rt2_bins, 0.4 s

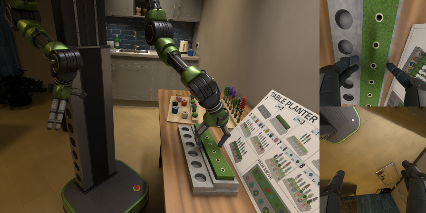R 138 -267 118, 7 -35 -93, 89 -40 22, 126, tips 0 -75 146, 12 74 147, -12 74 147. L 591 109 61, -1 -1 -100, 73 68 -1, 63, tips 0 41 145, 12 -40 146, -12 -40 146. Base. Camera 796 -467 453, -58 71 -40, 75 65 6

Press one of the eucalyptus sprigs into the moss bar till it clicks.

0 128 128 128 128 128 128 0 128 128 128 128 128 128 128 128 128 123 137 142 128 128 128 125 128 128 128 128 128 128 128 128 128 128 128 128
